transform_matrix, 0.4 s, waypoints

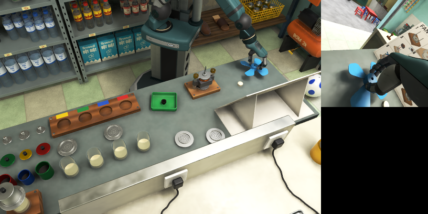R 182 578 863, 0 1 -100, 24 97 0, 28, tips 15 26 124, 24 68 126, 6 70 125. Base. Camera 1287 560 1784, -56 -26 -79, -42 91 0
matrix: -0.972 0.236 -0.001 0.182 0.236 0.972 0.005 0.578 0.002 0.005 -1.000 0.863; gripper: 0.028; thumb: 0.015 0.026 0.124; index: 0.024 0.068 0.126; middle: 0.006 0.070 0.125
base: 0.000 0.000 0.000

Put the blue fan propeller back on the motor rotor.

matrix: -0.899 0.437 -0.001 0.278 0.437 0.899 0.004 0.485 0.003 0.003 -1.000 0.951; gripper: 0.013; thumb: 0.016 0.034 0.123; index: 0.024 0.065 0.125; middle: 0.006 0.067 0.124
